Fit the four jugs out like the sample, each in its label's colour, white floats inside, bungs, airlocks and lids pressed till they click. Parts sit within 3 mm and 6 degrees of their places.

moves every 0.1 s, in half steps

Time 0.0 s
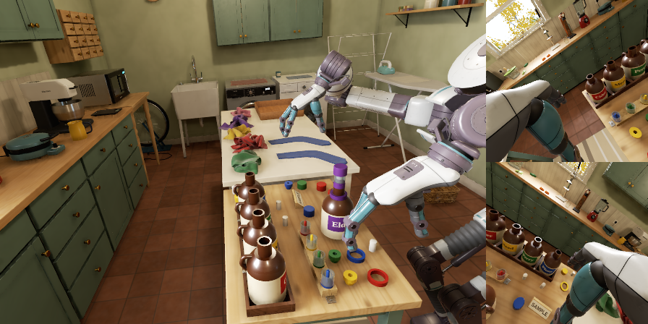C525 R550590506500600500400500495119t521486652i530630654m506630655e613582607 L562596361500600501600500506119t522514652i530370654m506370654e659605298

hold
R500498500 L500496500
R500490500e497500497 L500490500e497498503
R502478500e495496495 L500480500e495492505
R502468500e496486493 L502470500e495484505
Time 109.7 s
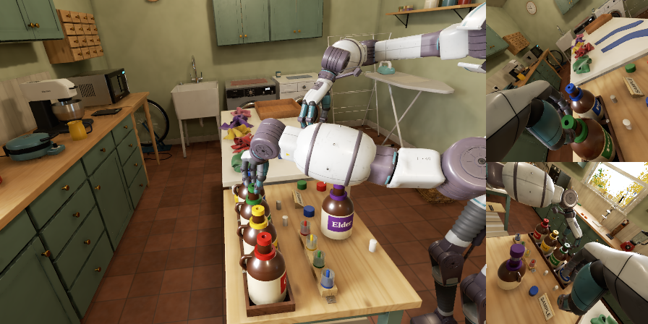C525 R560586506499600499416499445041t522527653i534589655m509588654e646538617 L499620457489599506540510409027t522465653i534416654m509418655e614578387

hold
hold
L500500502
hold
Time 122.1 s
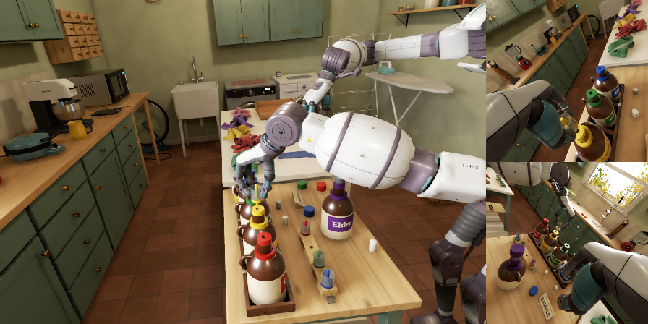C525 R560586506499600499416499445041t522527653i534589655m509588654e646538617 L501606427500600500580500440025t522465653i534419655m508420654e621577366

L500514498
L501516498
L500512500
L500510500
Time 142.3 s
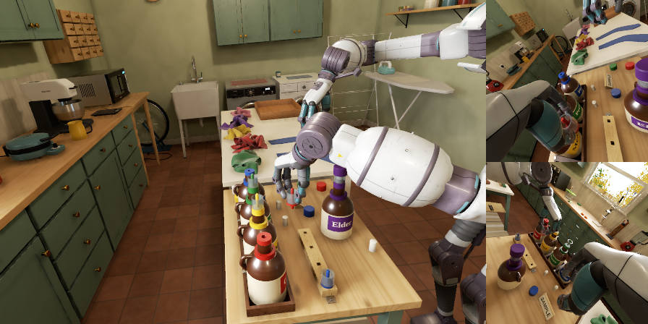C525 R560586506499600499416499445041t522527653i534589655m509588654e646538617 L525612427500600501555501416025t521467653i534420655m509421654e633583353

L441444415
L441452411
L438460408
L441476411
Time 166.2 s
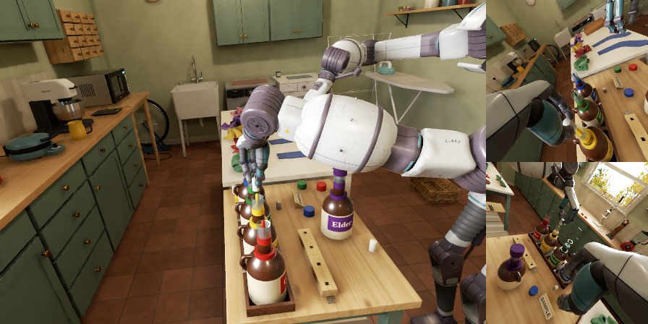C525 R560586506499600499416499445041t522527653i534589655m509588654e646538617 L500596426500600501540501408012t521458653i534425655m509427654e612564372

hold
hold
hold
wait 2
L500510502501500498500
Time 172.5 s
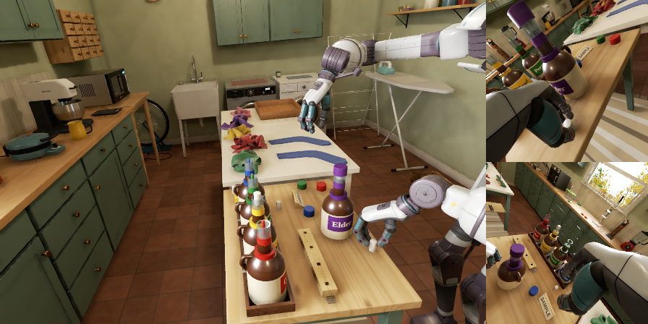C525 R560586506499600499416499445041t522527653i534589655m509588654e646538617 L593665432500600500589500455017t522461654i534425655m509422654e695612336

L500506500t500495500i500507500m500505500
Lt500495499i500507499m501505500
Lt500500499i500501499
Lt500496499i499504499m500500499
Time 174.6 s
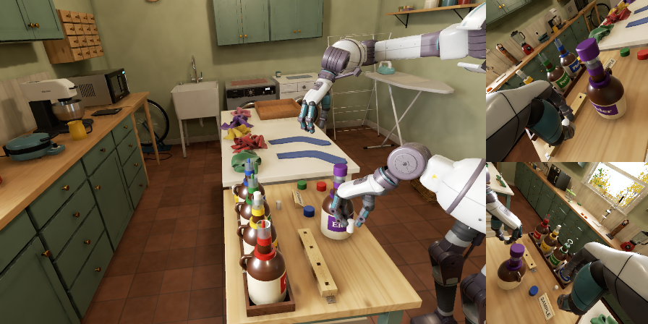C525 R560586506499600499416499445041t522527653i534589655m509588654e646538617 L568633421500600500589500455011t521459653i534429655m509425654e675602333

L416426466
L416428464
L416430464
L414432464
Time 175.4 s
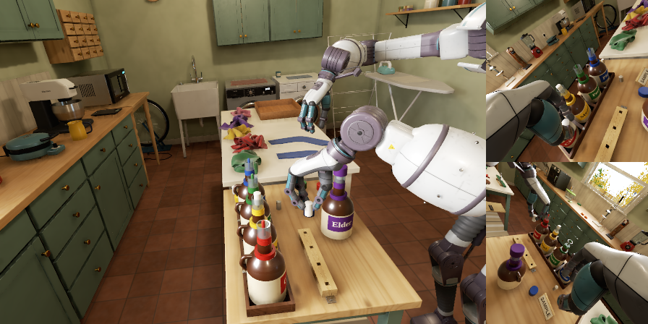C525 R560586506499600499416499445041t522527653i534589655m509588654e646538617 L532605407501600500589500455011t521459653i534429655m509425654e649588338

L409442461
L407444462499498502500
L407452462
L409464461
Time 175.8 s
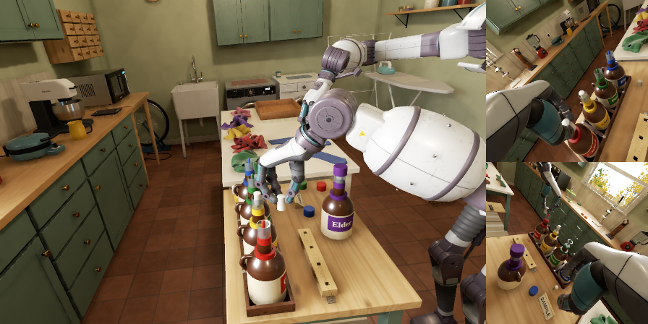C525 R560586506499600499416499445041t522527653i534589655m509588654e646538617 L514594399500600500589500455011t521459653i534429655m509425654e636579344

L425484468
L448504477
L471518488e488492509
L488518493
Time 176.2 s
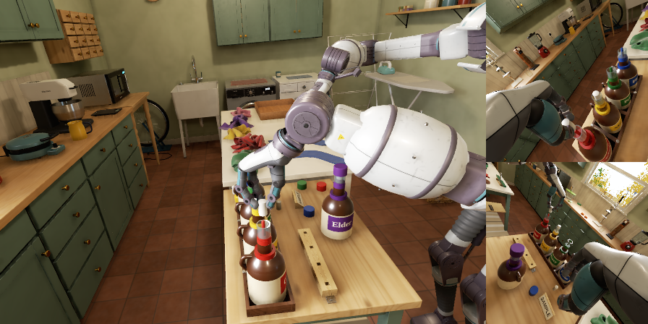C525 R560586506499600499416499445041t522527653i534589655m509588654e646538617 L504595395500600500590500455011t521459653i534429655m509425654e629574349

L497510497t502493498
L500506500
L500504500500500500500
hold
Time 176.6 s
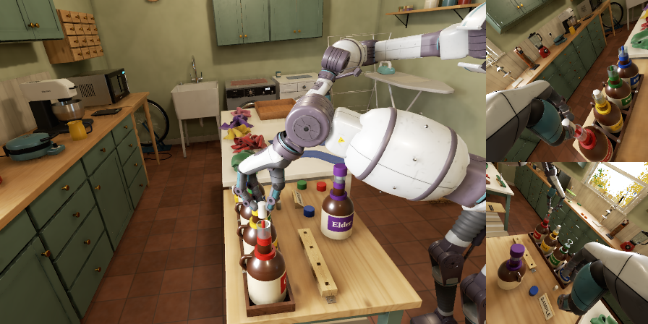C525 R560586506499600499416499445041t522527653i534589655m509588654e646538617 L504596395500600500590500456011t521459653i534429655m509425654e629574349

L500502500
hold
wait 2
L500508500504500501500
L501518498507500503500
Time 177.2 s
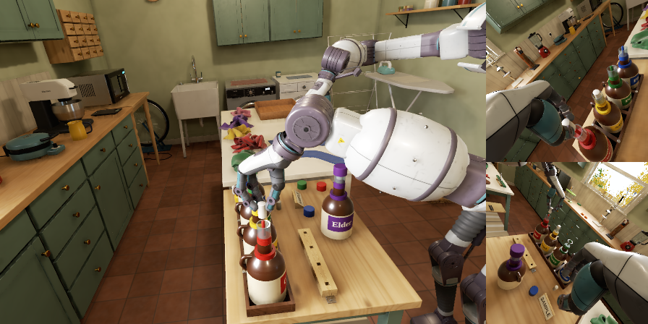C525 R560586506499600499416499445041t522527653i534589655m509588654e646538617 L504597395500600501590501456011t521459653i534429655m509425654e630574349

L501528498506500501500
L500528498
L498526500
L500530500
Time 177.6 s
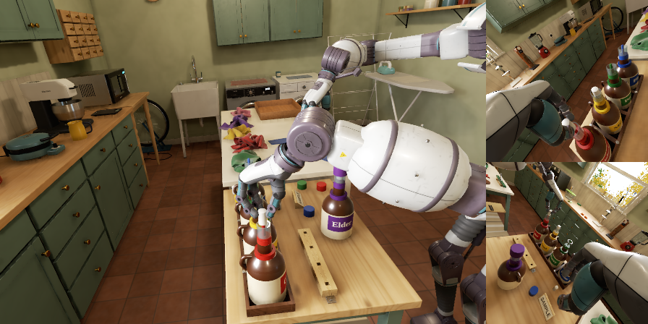C525 R560586506499600499416499445041t522527653i534589655m509588654e646538617 L504602395499600504590502456011t521459653i534429655m509425654e631577349

L500526500
L500520500
L500510500
L500508500
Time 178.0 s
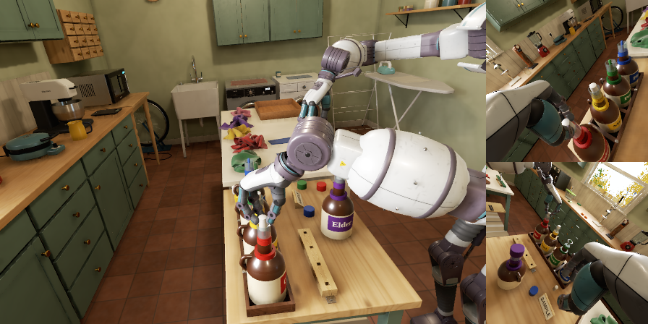C525 R560586506499600499416499445041t522527653i534589655m509588654e646538617 L504607395499600504590502456011t521459653i534429655m509425654e632579350

L500504500
hold
hold
hold
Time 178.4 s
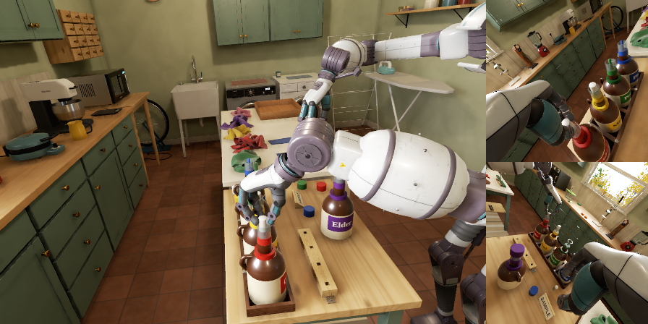C525 R560586506499600499416499445041t522527653i534589655m509588654e646538617 L504607395499600504590502456011t521459653i534429655m509425654e632579350

R485514497500494500500t500503500i500497500m500497500 L500502500t501496499i500502499m500501500
R468530495500488500500i500498500m500499500 L500504500t500499500i500501500m500501500
R451560491500480500500t500510498i499495499m500496499 Lt500501500i500499500m500499500
R440580491500472500500t500501500i500498500m500499500 Lt500501500
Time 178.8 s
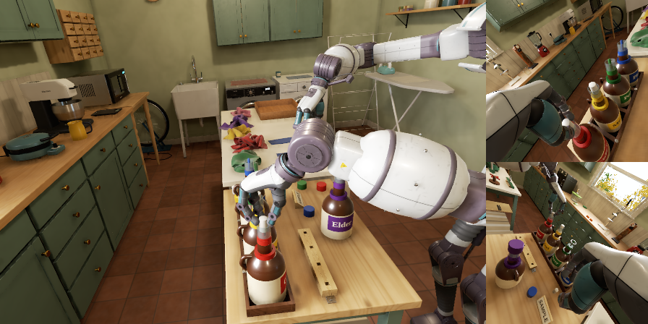C525 R553594505499600499423499437032t522533652i533585654m509586654e643540615 L504607395499600504590502456013t521460654i534428656m509425654e632579350

R438596490500466500500t500505499i499497499m500497499e466534467 Lt500501500i499499500m500498500
R439594492500464500500t500497501i500501501m500500501e463532463 Lt500501500i500499500
R444592490500462500500 Lt500505500i500494500m500493501
R446592490499460502500 L502498500t500506500i500491499m500492501
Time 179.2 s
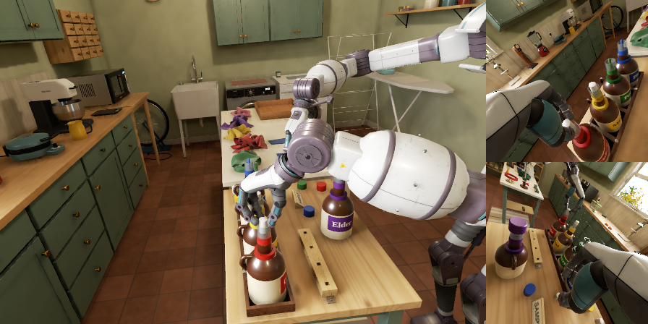C525 R541613503500600500441500419033t522532653i533586655m509585655e635547607 L504607395499600504590502456019t521463654i534425655m509422654e632579350

R449590491499460502500 L504484499t500504499i500493499m500491501
R449594493500462502500 L512466499t500500499
R449594491500462502500 L541454499t500498500m500501500
R451598491500462502500e456552426 L573452497i500501500m500504500
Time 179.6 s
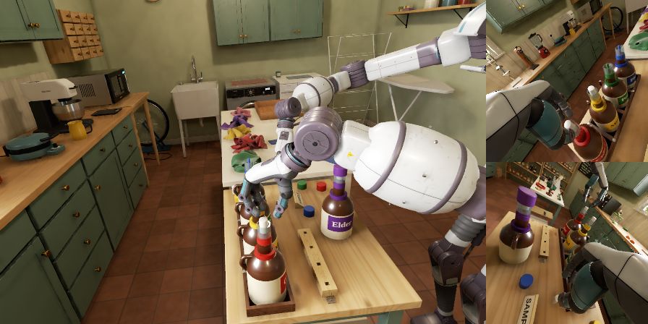C525 R530632502499600499465499406034t522531653i533586655m509585655e627558595 L509601395499600503590502456026t521464653i534420654m509416654e634579347

R455600492500464502500e457552422 L600458496498500499500m500505500
R459594493500468502500e463548420 L610460497
R472578494500476502500 L615464498
R481556496500484502500 L616468498
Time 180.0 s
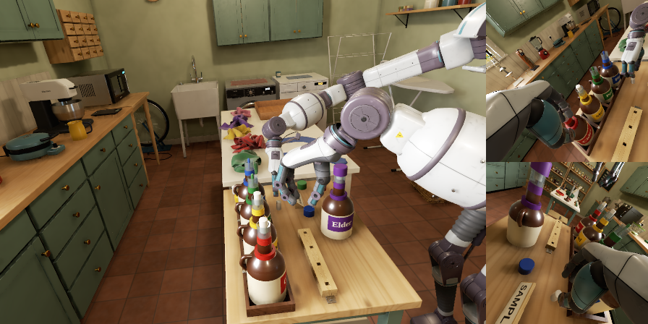C525 R523650500499600499485498401034t522531653i533586655m509585655e619568580 L530593394498600502590502456023t521464653i534421654m509420654e647580335

R492534500502492501500 L619470499499502496500
R498520500 L619472499e568486439
L617476500499500496500
R500504500500498500500 L612482497499500496500
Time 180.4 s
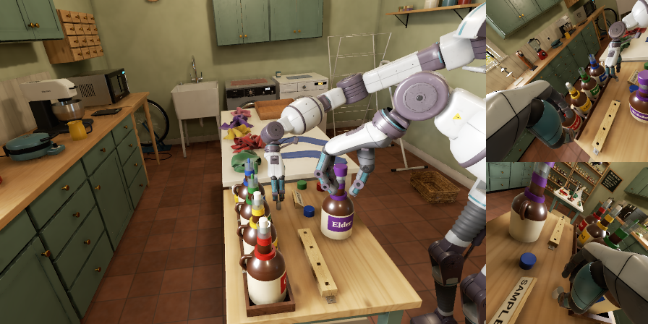C525 R522654501499600499487499401034t522531653i533586655m509585655e618571576 L554587394499600501590501456023t521464653i534421654m509420654e661578322

L594490499
R498500499500500500500 L569498498
R500502500 L541506501
L520508499
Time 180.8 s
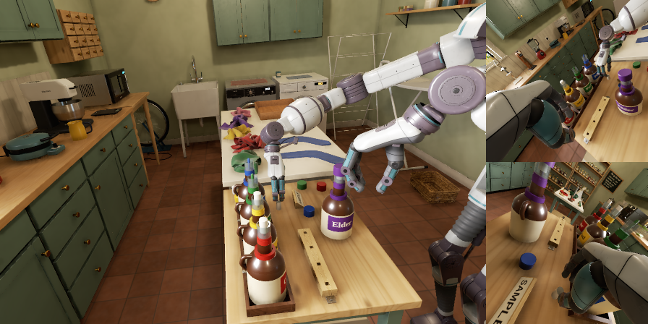C525 R522654501499600499488499401034t522531653i533586655m509585655e618571576 L567587393500600501589500455023t521464653i534421654m509420654e671576315

L506506501500500498500
hold
hold
L500502500
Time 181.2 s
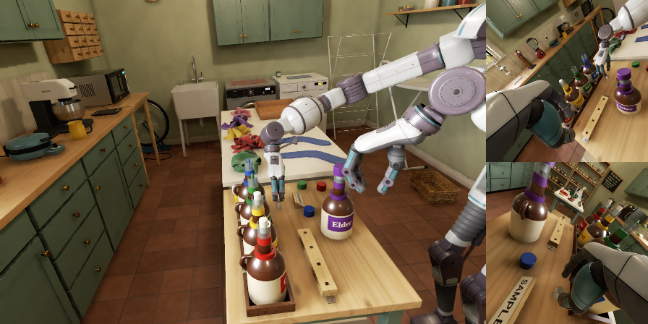C525 R522654501499600499488499401034t522531653i533586655m509585655e618571576 L567587393500600500589500455023t521464653i534421654m509420654e672576315

hold
hold
hold
R500518500t500503500i500495500m500496500
R500534500t500505500i500494500m500495500
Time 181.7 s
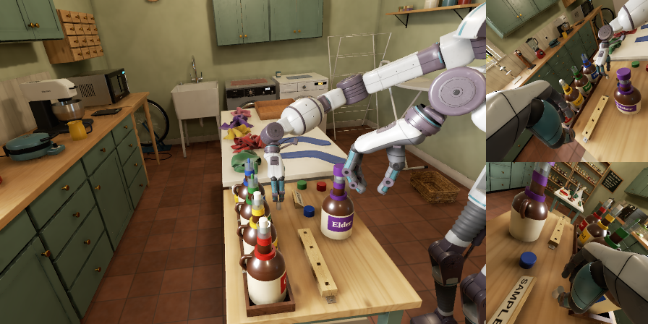C525 R522656501499600499487499401030t522533653i533583655m509584655e618571576 L567587393500600500589500455023t521464653i534421654m509420654e672576315

R500542500i500494500m500494500 L500500500
R498534500t500504500i500493500m500494500
R498522500t500503500i500494500m500494500
R500516500t500503500i500493499m500494499
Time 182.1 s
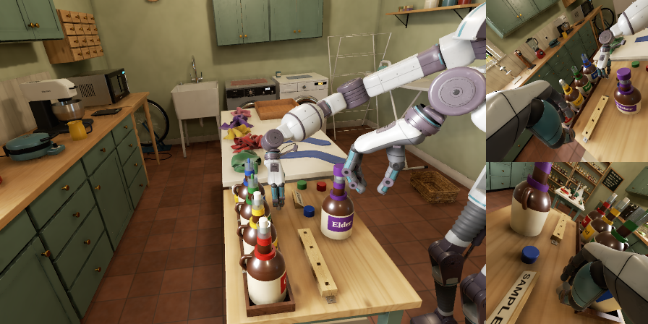C525 R522662501499600499487499401018t522537653i533575655m509576655e618575573 L567587393500600500589500455023t521464653i534421654m509420654e672576315

Rt499504500i500493499m500494499
Ri500494500m500495500
Rt500499500i500501500m500499500
Rt501504499i500499499
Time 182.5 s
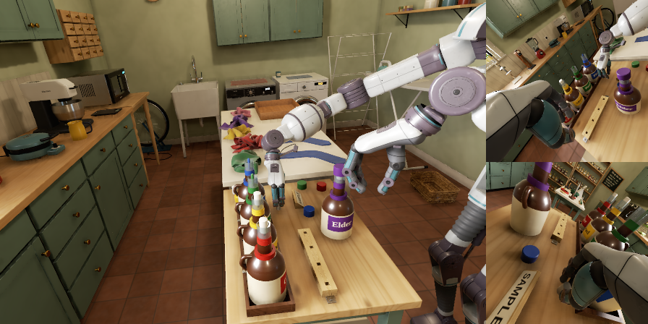C525 R522663501499600499487499401014t521537654i534572655m509573655e618575572 L567587393500600500589500455023t521464653i534421654m509420654e672576315

Rt501509497i499498498m500498498
Rt501508498
Rt501506499m500498499
Rm500497499
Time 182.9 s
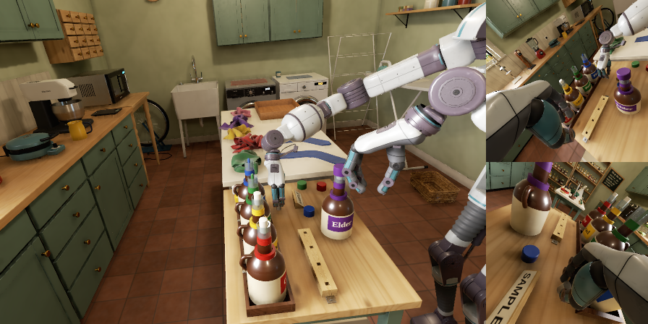C525 R522663501499600499487499401012t522540653i533572654m509573654e618575572 L567587393500600500589500455023t521464653i534421654m509420654e672576315

hold
Rt500506498
hold
R500488500t500505498m500498499
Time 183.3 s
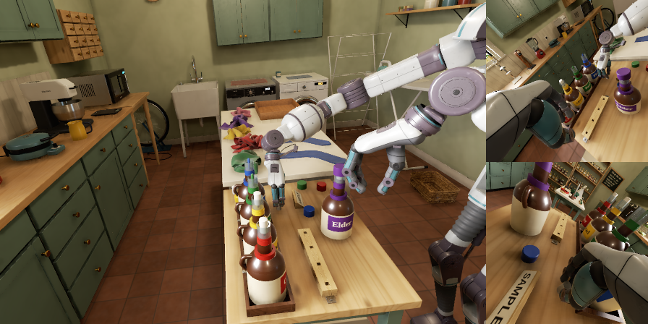C525 R522663501499600499487499401012t522540653i533572654m509573654e618575572 L567587393500600500589500455023t521464653i534421654m509420654e672576315

R500464500t500504499e498478517
R498432500500502500500e498462529
R498406500500504500500t500504500i500498500e498452535
R498390500500506500500m500499500e498448537
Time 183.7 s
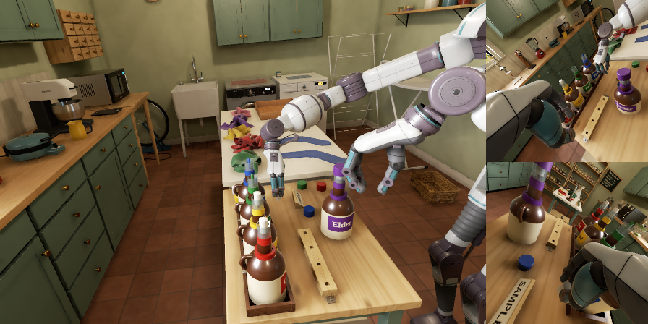C525 R522648500498600500486499401013t522539653i534572654m509573654e618569577 L567587393500600500589500455023t521464653i534421654m509420654e672576315

R496384499500506500500t500504499e497446533
R491384498500506498500e494448526
R487386495500508498500t500503499m500498499e492450518
R484386493500508498500e490450510
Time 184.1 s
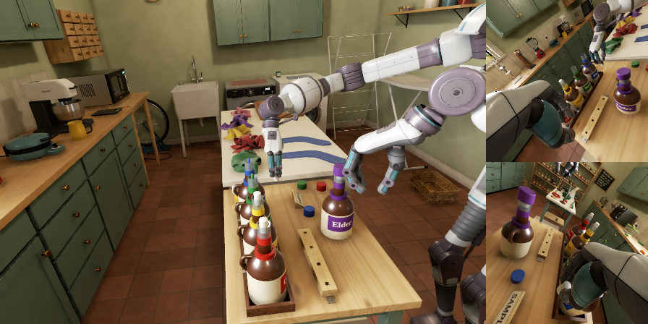C525 R520625500499600500481499402013t522539653i534572655m509573654e617558583 L567588393501600500589500455023t521464653i534421654m509420654e672577315

R478384493500508500500e487448505
R473386492500508500500e483448496
R469394489500508498500e476452487
R455396484500506500500e469452472
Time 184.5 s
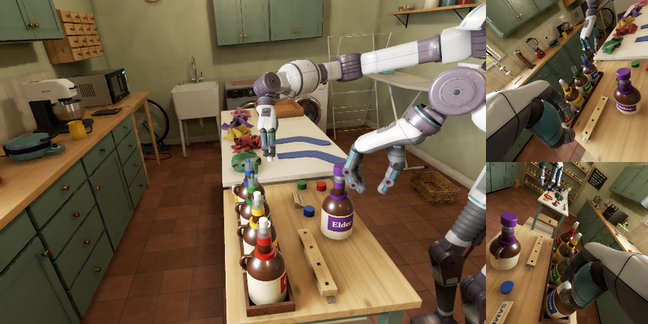C525 R513599498499600499475499403013t521539653i534572655m509573654e612546581 L567587393500600500589500455023t521464653i534421654m509420654e672576315

R440408481500506500500e463456455
R433434474500506500500e457466438
R426464474e457478428
R435496476500504500500t501504499e463492428
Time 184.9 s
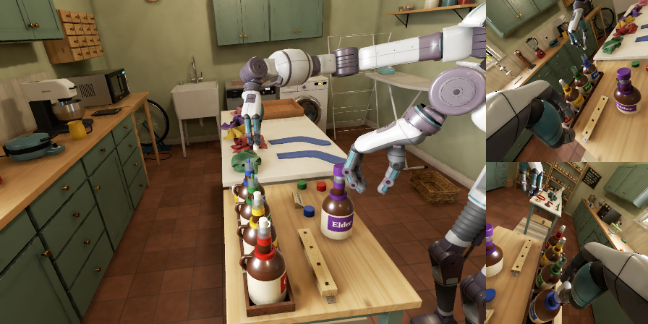C525 R501590493499600499472499404013t521539653i534572655m509573654e606541572 L567587393500600500589500455023t521464653i534421654m509420654e672576315

R448520481t501505499e474502440
R465522490
R483520496
R496514501500502502500
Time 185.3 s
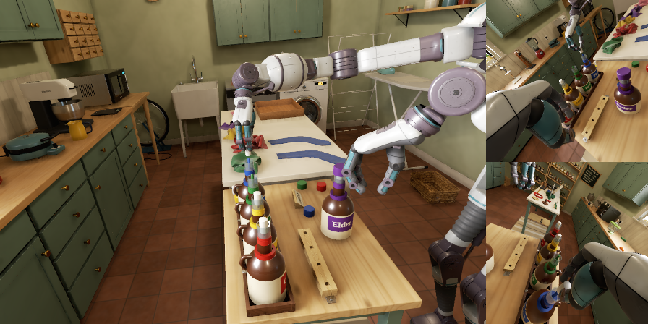C525 R495594491500600499471499404013t522540653i534572655m509573654e601542562 L567588393501600500589500455023t521464653i534421654m509420654e672576315

R500504500
R500504500
hold
hold
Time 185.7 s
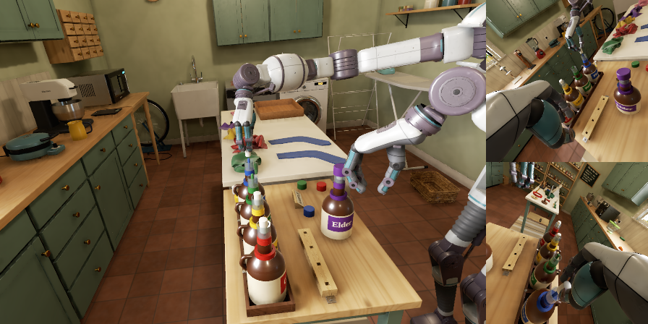C525 R495595491499600499470499404013t522540653i534572655m509573654e602542562 L567587393500600500589500455023t521464653i534421654m509420654e672576315

R500500500
hold
hold
hold
R500508500
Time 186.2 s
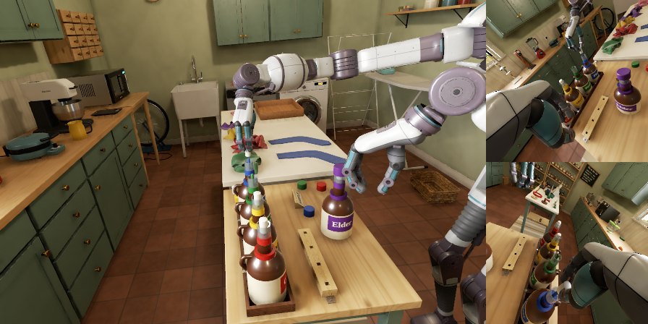C525 R495595492499600499470499404013t522540653i534572655m509573654e602542562 L567587393500600500589500455023t521464653i534421654m509420654e672576315

R500518498
R501528498
R500530500
R500530500
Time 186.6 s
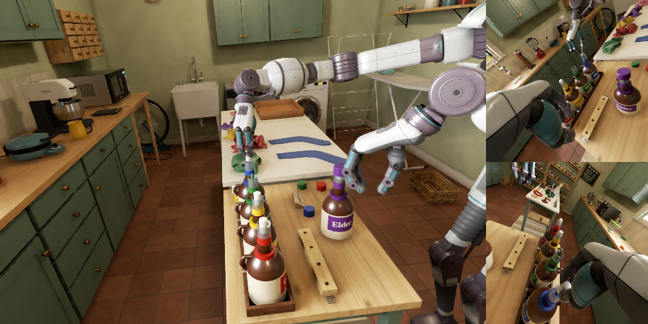C525 R495601491499600499470499404013t522540653i534572655m509573654e602545561 L567587393500600500589500455023t521464653i534421654m509420654e672576315

R500526500500500502500
R500524500
R500520500
R500514500
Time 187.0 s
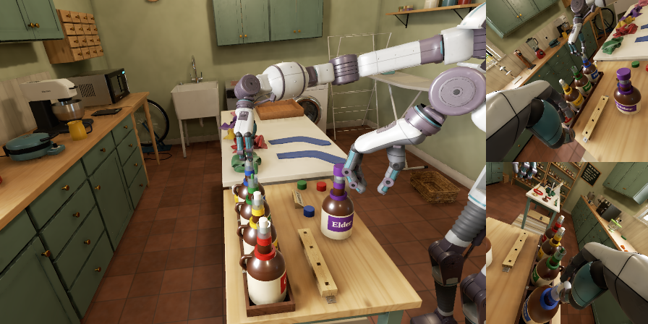C525 R495605491498600499470499404013t522540653i534572655m509573654e602547561 L567587393500600500589500455023t521464653i534421654m509420654e672576315

R500508500
hold
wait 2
R500502500t501503499
R500504500t500501500i500499500m500499500
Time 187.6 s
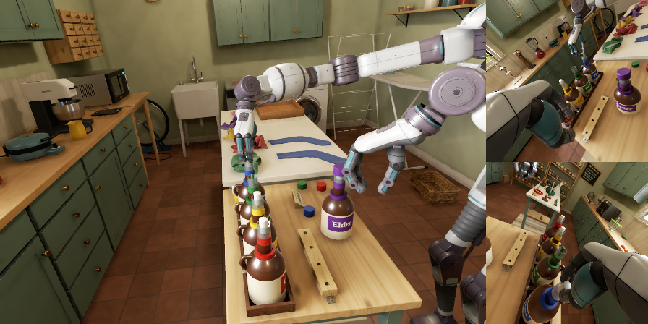C525 R495605491498600499470499404013t522539653i534572655m509573654e602548561 L567587393500600500589500455023t521464653i534421654m509420654e672576315

Rt500499500i500501500m500501500
hold
Rt500499500i500501500m500502500
Rt500499500i500502500
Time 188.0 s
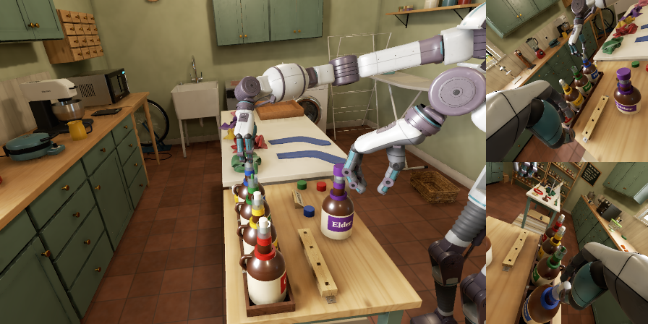C525 R495606491498600499470499404015t522538653i534573655m509574654e602548561 L567587393500600500589500455023t521464653i534421654m509420654e672576315

Rt500497500i500504500m500504500
R500496500t500494500i500509500m500508500
R500476500500502500500t500492500i500511500m500510500
R499454502500506500500t500495500i500508500e499472513
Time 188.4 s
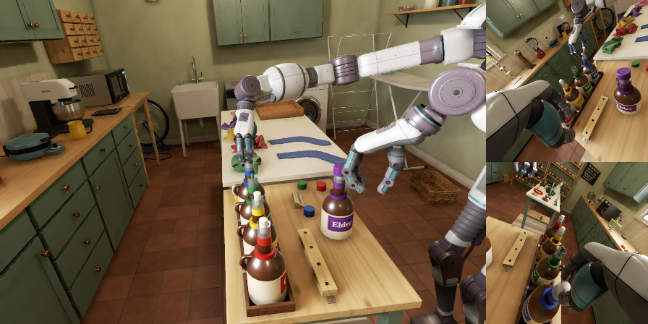C525 R495604491498600499470499405028t522533653i534581655m509582654e602547561 L567588393500600500589500455023t521464653i534421654m509420654e672576315

R493442514500514500500
R490448527500518500500
R482476547500524498500
R475504559500526498500
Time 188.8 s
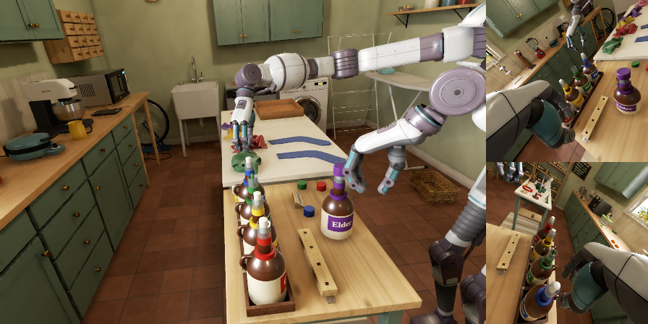C525 R493594496498600499459499409034t522530653i534585655m509585654e603542566 L567587393500600500589500455023t521464653i534421654m509420654e672576315

R469534569500532500500
R467550569500536500500e515512529
R472558566500540500500e515512529
R475560559500540502500
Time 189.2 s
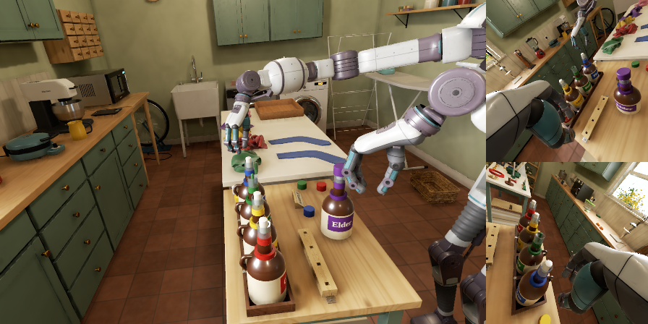C525 R487603510500600499438499421034t522530653i534585655m509585654e606544571 L567588393501600500589500455023t521464653i534421654m509420654e672577315

R476560555500540502500
R479566550500540502500
R478570548500540502500
R480570548500538502500
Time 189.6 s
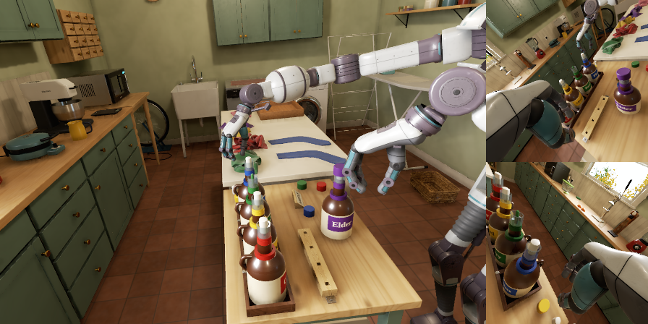C525 R482618522499600499417499445034t522530653i534585655m509585654e609550574 L567587393500600500589500455023t521464653i534421654m509420654e672576315

R480570546500538502500e504514501
R480574546502540501500
R479578544502540501500
R481586541500540502500
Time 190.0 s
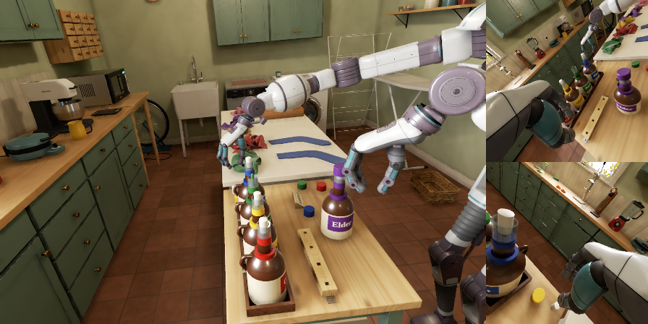C525 R478630530499600499406499466035t522530653i534585655m509585654e609552572 L567587393500600500589500455023t521464653i534421654m509420654e672576315

R482594539500538502500
R485594534502536501500
R489580525502528501500
R493560512500518502500e492522467
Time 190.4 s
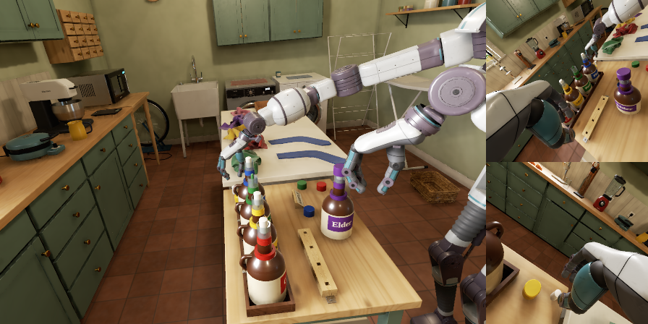C525 R475648538499600499401499489035t522530653i534585655m509585654e608560565 L567587393500600500589500455023t521464653i534421654m509420654e672576315

R497534505500510502500
R500520500
R500510502502502500500
R500506500
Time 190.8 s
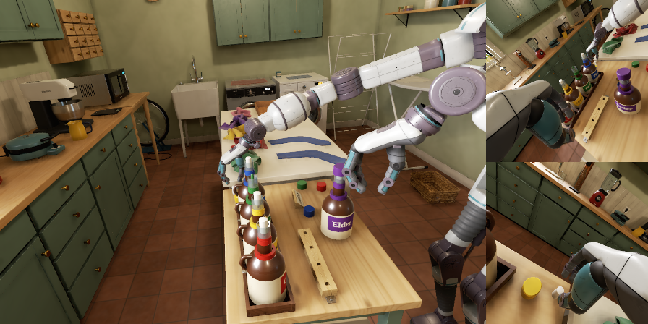C525 R475653538499600499400499494035t522530653i534585655m509585654e607562562 L567587393500600500589500455023t521464653i534421654m509420654e672576315

hold
hold
hold
R500518500t500505500i500496500m500497500
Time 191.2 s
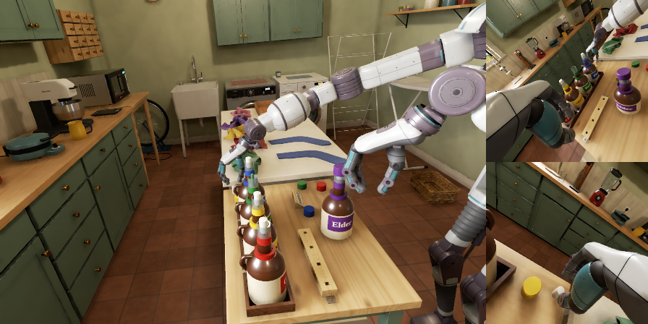C525 R475654538499600500400499494034t522530653i534585655m509585654e607562562 L567587393500600500589500455023t521464653i534421654m509420654e672576315

R500534500t500506500i500494500m500495500
R502544500t500506500
R500534500t500505500i500494500m500495500
R500522500t500504500i500494500m500495500
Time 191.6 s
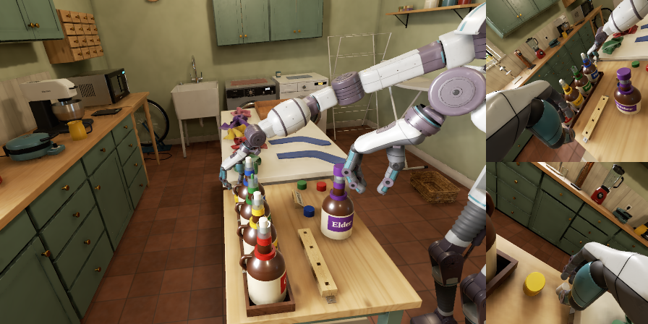C525 R475661538499600499400499494021t522537653i534578655m509580654e607566557 L567587393500600500589500455023t521464653i534421654m509420654e672576315

R500516500t500504500i500494500m500495500
R499508502t500504500i500494500m500495500
Rt499504500i500494500m500495500
Rt499499500m500498500
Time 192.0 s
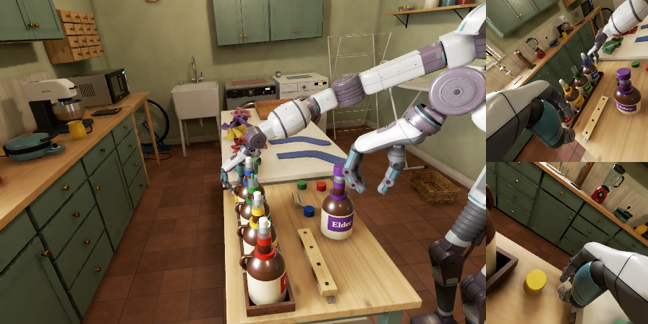C525 R475663539499600500400499494012t521540654i534572655m509574655e607567555 L567587393500600500589500455023t521464653i534421654m509420654e672576315

Rt500504499i499498499m500499499
Rt501509497i499498498m500498498
Rt502513496i499497498m499497498
Rt501507498i499498499m500498499
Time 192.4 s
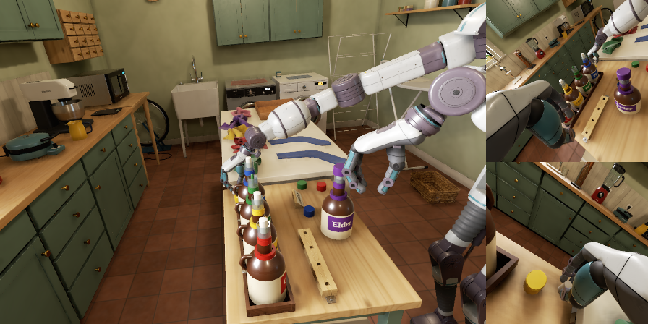C525 R475663539499600500400499494010t522542653i534572654m509575654e607567555 L567587393500600500589500455023t521464653i534421654m509420654e672576315

Ri499497499m500497499
hold
hold
R500476498t500504499
